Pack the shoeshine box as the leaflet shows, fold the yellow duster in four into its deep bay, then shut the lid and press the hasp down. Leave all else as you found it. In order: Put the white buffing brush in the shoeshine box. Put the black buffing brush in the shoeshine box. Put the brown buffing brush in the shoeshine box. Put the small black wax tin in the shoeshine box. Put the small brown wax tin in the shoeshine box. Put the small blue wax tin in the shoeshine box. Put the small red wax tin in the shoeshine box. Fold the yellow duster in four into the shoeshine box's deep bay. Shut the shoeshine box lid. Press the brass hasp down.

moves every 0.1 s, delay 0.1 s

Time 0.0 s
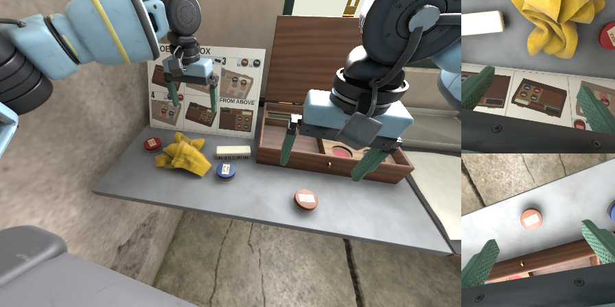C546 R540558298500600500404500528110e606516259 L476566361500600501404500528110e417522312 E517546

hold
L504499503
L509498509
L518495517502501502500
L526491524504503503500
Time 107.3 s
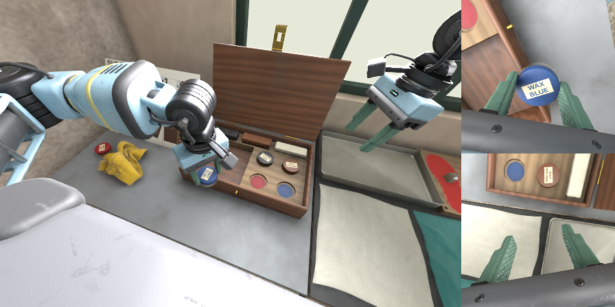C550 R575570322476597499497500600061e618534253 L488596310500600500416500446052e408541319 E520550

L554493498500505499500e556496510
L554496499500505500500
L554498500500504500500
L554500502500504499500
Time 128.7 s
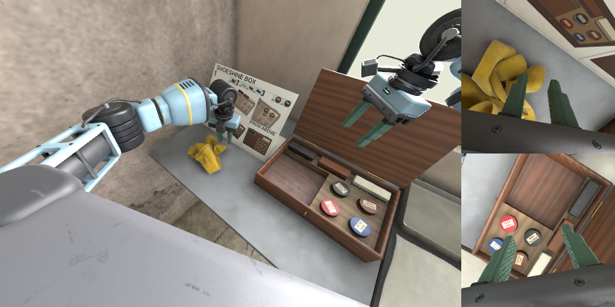C550 R578573329476597500497500600061e616543260 L496627373500600500595500469028e436563324 E520550

L502509502500482500500
L502509502500483500500
L502511501500484500500
L501515500500490500500
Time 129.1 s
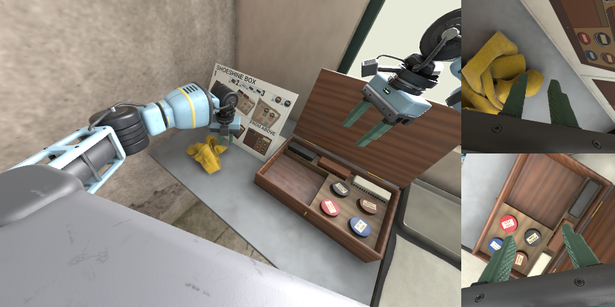C550 R578573329476597500497500600061e616543260 L497631374500600500600500496028e439566324 E520550

L500519500500496500500
L500517500
L500513500
hold
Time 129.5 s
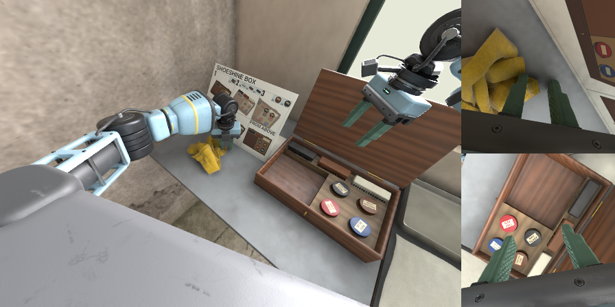C550 R578573329476597500497500600061e616543260 L497637374499600500600501503028e441569323 E520550

hold
L500507500500500500472
hold
L500506499
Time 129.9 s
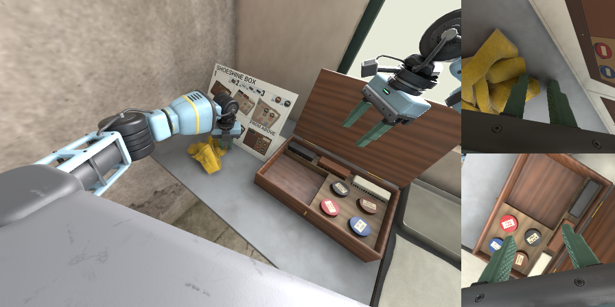C550 R578573329476597500497500600061e616543260 L497638374498600500600501503018e442569323 E520550

hold
hold
hold
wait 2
R498502494501501503500 L501497499500500498500
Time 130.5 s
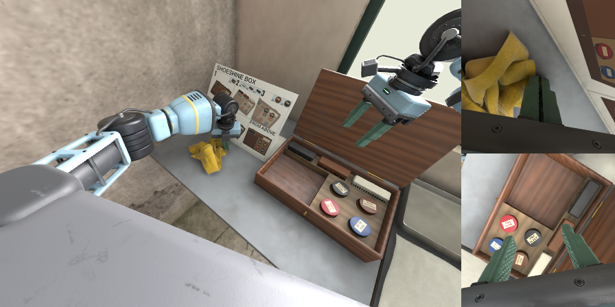C550 R578573329476597500497500600061e616543260 L497637374499600501600501503002e442569323 E520550

R494505487502503506500 L502487498
R492507482503506510500 L502471497501500497500
R490506478504507514500 L503459494501501497500
R489506477504507516500 L503455490501502496500
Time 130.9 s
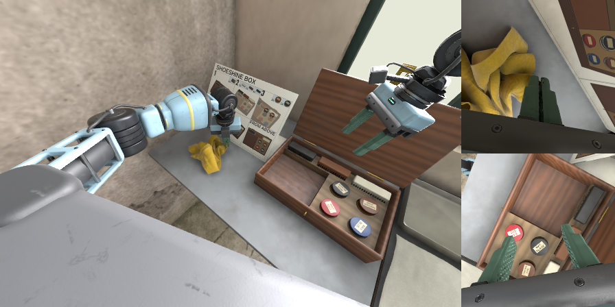C550 R575575323465594505503496600061e621547254 L497629373502600502600498503002e437567323 E520550

R489506478504508517500 L505455486501503496500
R489506480504508517500 L506457484501505497500
R490506480504508517500 L507457481501508497500
R490506480504508517500 L508459479502510497500
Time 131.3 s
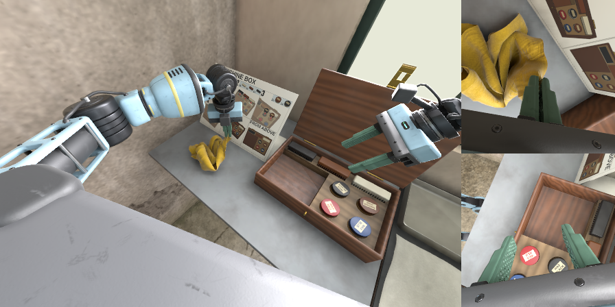C550 R570577314447583515515492599061e629557239 L499612367507600503600493498002e430560325 E520550

R490505480505508517500 L508460477502510497500
R491505480505508516500 L509462475502509497500
R491505479504508516500 L510462474502509497500
R491505479504507517500 L510464472502509497500
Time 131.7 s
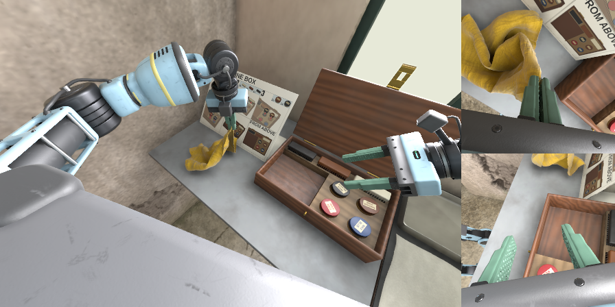C550 R566580306430566528529491595061e635564222 L502594357512599506598489483002e425554325 E520550

R492504480505507517500 L510464471502509497500
R492504480505508516500 L511465470502509497500e500483501
R492504479505508517500 L511465469503510497500
R491505477504507517500 L511466469503510497500
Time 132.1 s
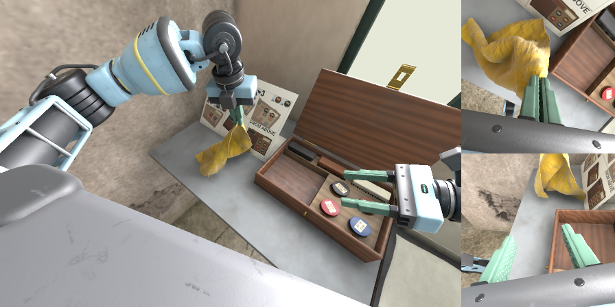C550 R562582296419542542544494590061e637566204 L507577343518598508594486468002e425547326 E520550

R492506478504507515500 L511468468502510497500
R494505482503506511500 L511467468503510497500
R495504486502504507500 L511467468504511497500
R497502492 L511467468504512497500
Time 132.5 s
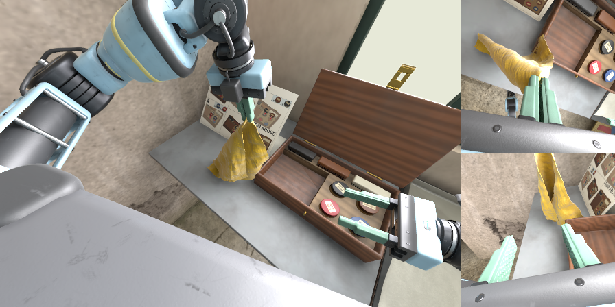C550 R559584287418523552553499585061e636565189 L512562329523597510587484453002e427541326 E520550

R499501497500500501500 L511468468505512497500
L511469471505513497500e511477499
L509471475505513497500e505472497
L506476482505509496500e500478497
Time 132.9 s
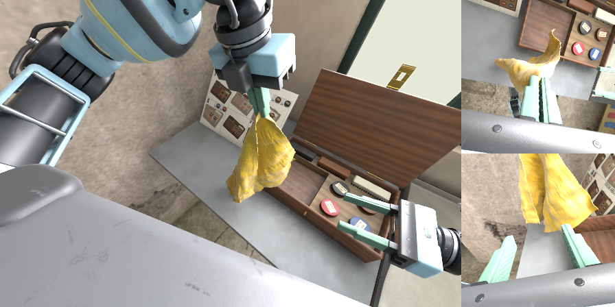C550 R559584285418521553554500584061e636565186 L516548316529595512576485436002e432532326 E520550

L503483489503504495500
L502492495
hold
hold
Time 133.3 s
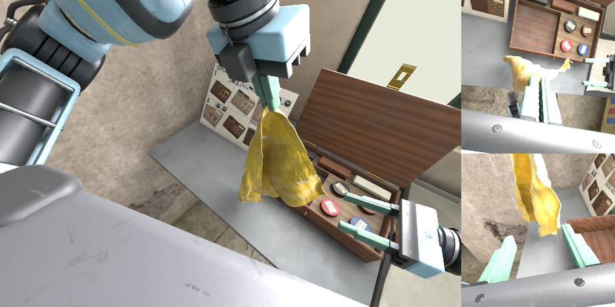C550 R559584285418521552554500584061e636565186 L518542311535593514571484431002e433525325 E520550

hold
hold
hold
L499500500
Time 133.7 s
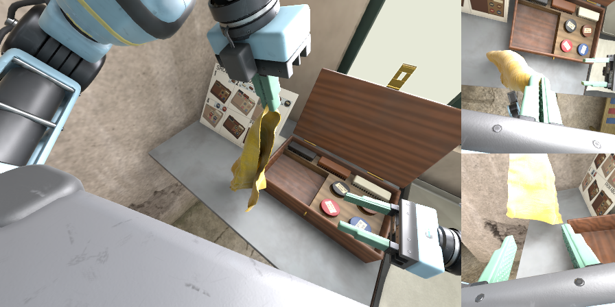C550 R558584285418521552554500584061e636565186 L518542311535593514571484432002e433525325 E520550

hold
R501500499
L500500501
hold
